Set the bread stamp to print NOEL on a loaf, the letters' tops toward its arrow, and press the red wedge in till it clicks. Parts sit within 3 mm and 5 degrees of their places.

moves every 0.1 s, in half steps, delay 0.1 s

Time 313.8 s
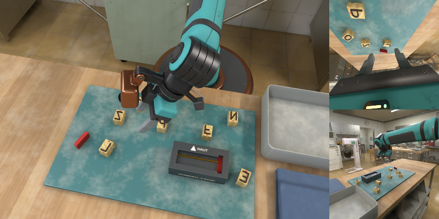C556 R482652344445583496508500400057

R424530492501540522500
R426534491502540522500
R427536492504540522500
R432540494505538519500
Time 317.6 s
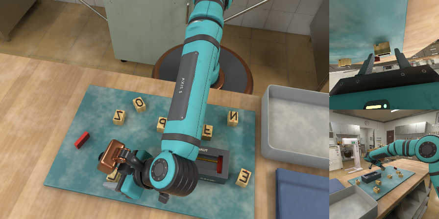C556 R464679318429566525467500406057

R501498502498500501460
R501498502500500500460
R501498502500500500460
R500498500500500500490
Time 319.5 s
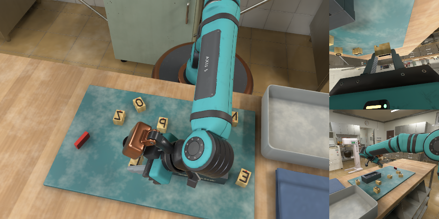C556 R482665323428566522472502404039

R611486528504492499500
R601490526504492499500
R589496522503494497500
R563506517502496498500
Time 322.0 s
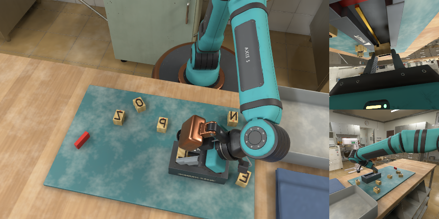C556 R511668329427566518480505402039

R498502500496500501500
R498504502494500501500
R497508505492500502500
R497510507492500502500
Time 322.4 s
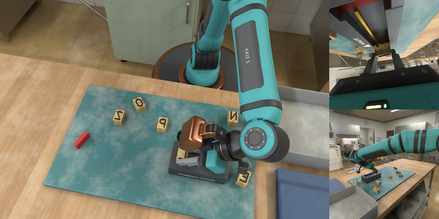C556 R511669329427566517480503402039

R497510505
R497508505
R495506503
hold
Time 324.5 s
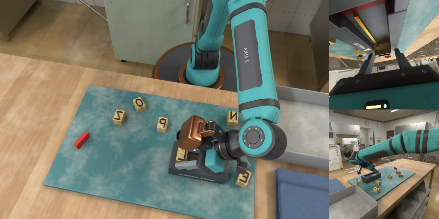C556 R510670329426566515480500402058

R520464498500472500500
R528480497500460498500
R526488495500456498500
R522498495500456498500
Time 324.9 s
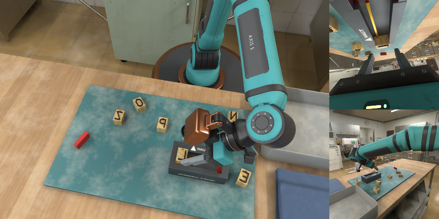C556 R514663328425566504495500400058

R522498494498456498500
R522498496498456498500
R523498498498454498500
R521500497499454498500
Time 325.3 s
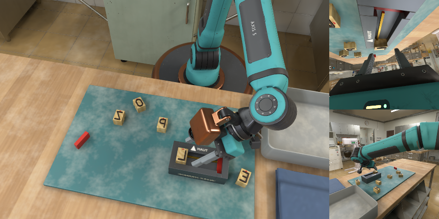C556 R518663327428567483523500403058

R522502496499456497500
R521500496501456498500
R521500497501456498500
R523500497499456497500
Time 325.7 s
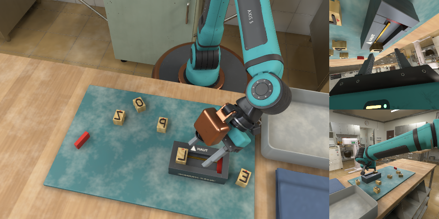C556 R522664326436568464550500413058

R521502497499456497500
R522502497500456497500
R522502496501454499500
R523500495500454497500
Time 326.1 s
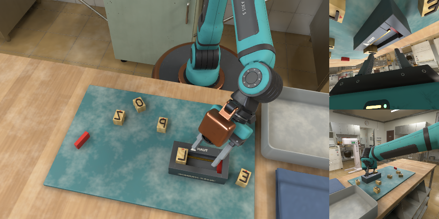C556 R527665325449569448572501431058

R520500496500456497500
R522502497500456497500
R523500495502456499500
R522500495502456499500
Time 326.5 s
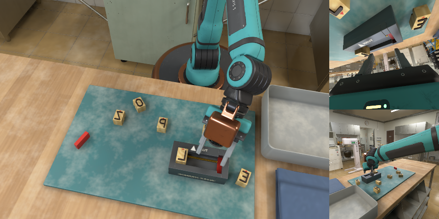C556 R531665324467570436589500454058

R522502495501456497500
R522502497501454497500
R522502496501454498500
R524502495500454500500
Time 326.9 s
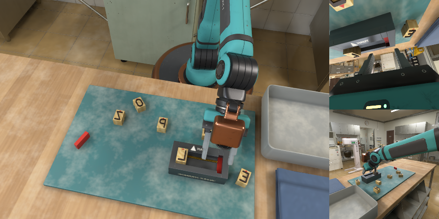C556 R535666323486571431598500481058

R524500495500456500500
R524500497500456500500
R524500497502456498500
R524502496502454500500
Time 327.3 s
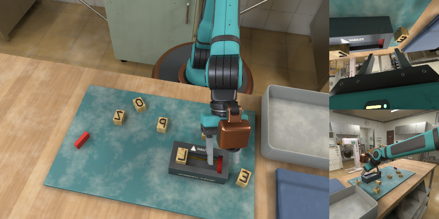C556 R539667322506571430600501509058

R523502496502454500500
R522500495500454500500
R523502495501454498500
R524502495502456501500
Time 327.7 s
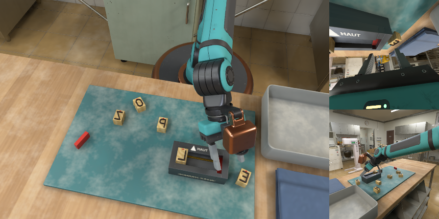C556 R544667321526572436593501537058

R522502495502456501500
R523502497502456501500
R522504496501456498500
R522504497500456500500
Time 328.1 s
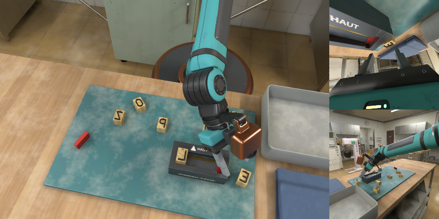C556 R548668319542573446578501562058

R522504496501456501500
R521504496501458501500
R522506495503462500500
R524514495502472499500
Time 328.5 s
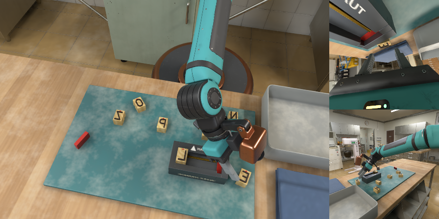C556 R552670318555574460558501581058

R524518497500482500500
R517516497
hold
R501500502
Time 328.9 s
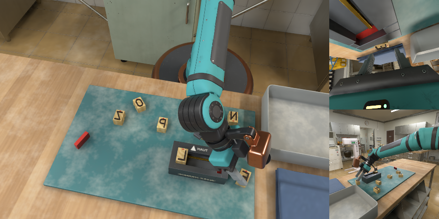C556 R556673317559574469546500589058

hold
hold
R500510500
R500524500
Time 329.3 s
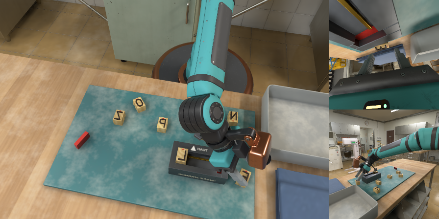C556 R556673317559574469546500589058

R501532497
R500528500
R500516500
hold
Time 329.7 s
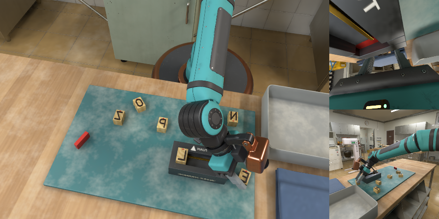C556 R557679317560574469546500589058

hold
R499498503500500500460
R499498503500500500460
R499498503500500500460
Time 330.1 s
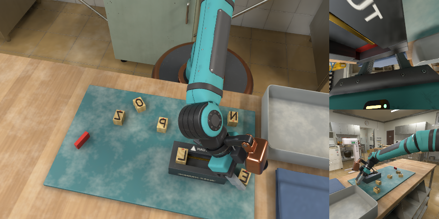C556 R556680317559574469546500589054

R501498502500500500490
R500498500500500500490
R500498500500500500490
hold
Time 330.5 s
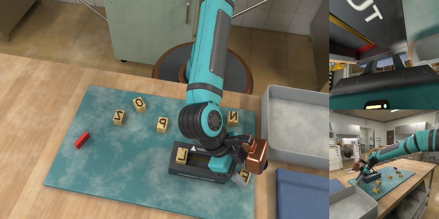C556 R556680316560574469546500589039

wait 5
R501498502
hold
hold
R501478502
R499454503
R488422506500494500500
R470408511502488499500
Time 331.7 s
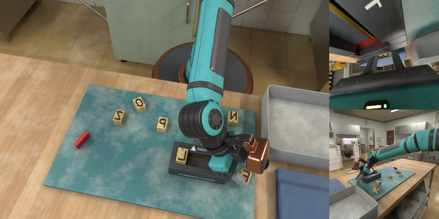C556 R556676316559574469546500589039

R440420519504482498500
R414448528505478497500
R394476533505476498500
R389492535506474498500
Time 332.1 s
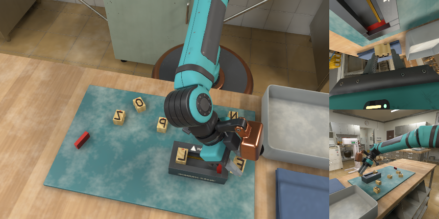C556 R547663319563574476537498593039

R397502532504476499500
R409508530504478499500
R434518524
R458524516
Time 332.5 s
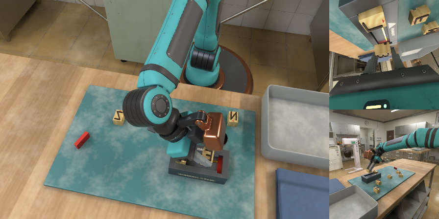C556 R528662325566574488523496597039

R483518508500498500500
hold
hold
hold
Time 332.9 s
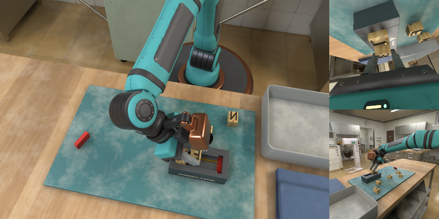C556 R523666327567574490520495598039

hold
R498502502
R495506503
R493508504
R495508503
R496506501
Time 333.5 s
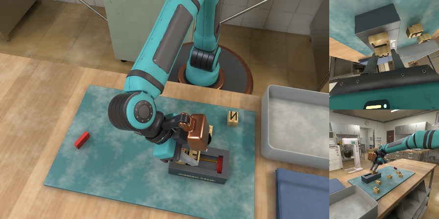C556 R522667327567574490520495598039

R498504498
R500502498
R500504500496500501500
R500508502492500502500
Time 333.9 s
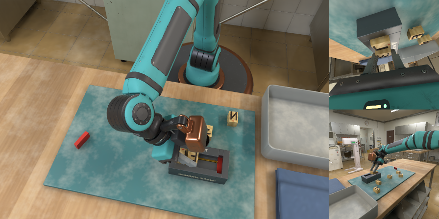C556 R521668327567574490520495598039

R501510504490500502500
R499510504
R498510502496500503500
R496508503
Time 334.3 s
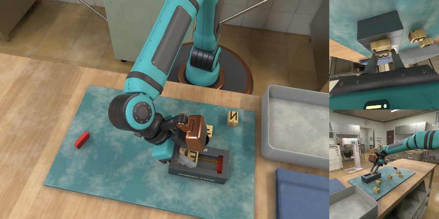C556 R521670327566574487520500598039

hold
hold
R500498502500500500500
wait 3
R500498502
hold
hold
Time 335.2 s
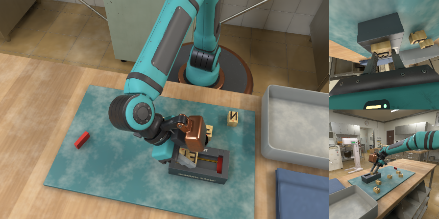C556 R521671327566574487520500598039

hold
R500498502500500500519
hold
hold
hold
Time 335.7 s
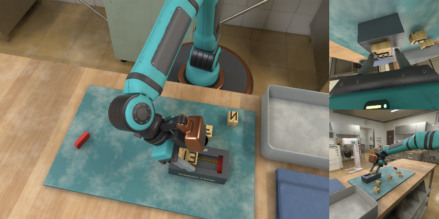C556 R521671327566574487520500598058

R500494502
R500476502
R497456505
R489452516500514500500
R477462529500528500500
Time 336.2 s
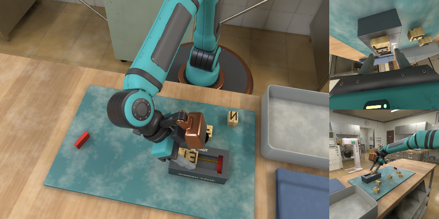C556 R520667327566574487520500598058

R473478537498540500500
R473490537498544501500
R475498532499544498500
R475498533499544498500
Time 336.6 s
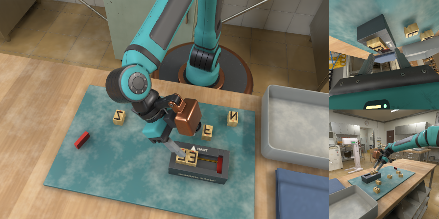C556 R515663333561573470544500590058

R474500532500544500500
R476500534498544501500
R476502532498544501500
R476502533497544500500
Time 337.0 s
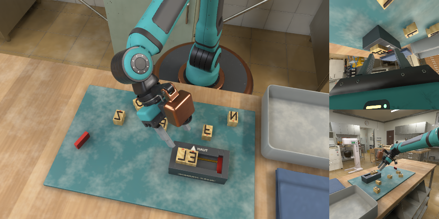C556 R510663339551573454567500574058

R477502534499544499500
R476504533500546500500
R476504532500546500500
R476504532499544502500
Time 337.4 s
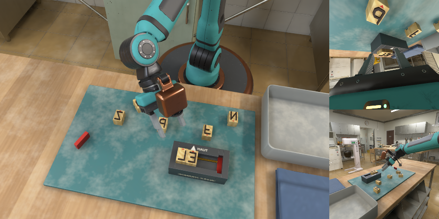C556 R506664345536572441586499551058

R477502533497544501500
R476502533499544502500
R474502533499544502500
R476504532499544502500
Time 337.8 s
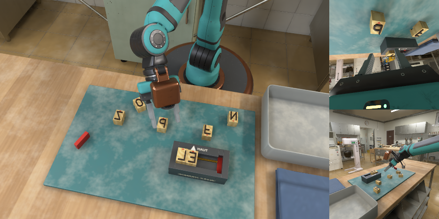C556 R501665351518572432597499525058

R476502532498546502500
R477502533498546500500
R475502532498544500500
R476504534500544502500
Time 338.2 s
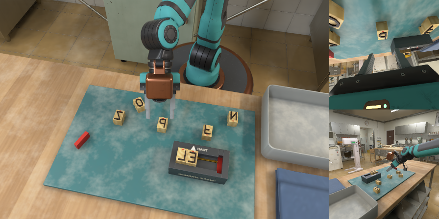C556 R496666357498571429600499496058

R476504534500544502500
R476502534498544502500
R476502532498544502500
R474504532499546502500
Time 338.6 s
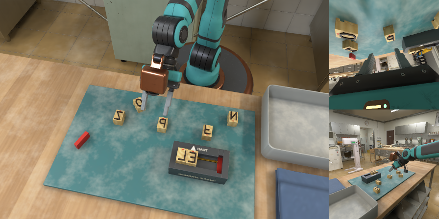C556 R492667362478570432595500469058

R474502533498546501500
R475502533498546501500
R475504534500546500500
R476504532501546502500
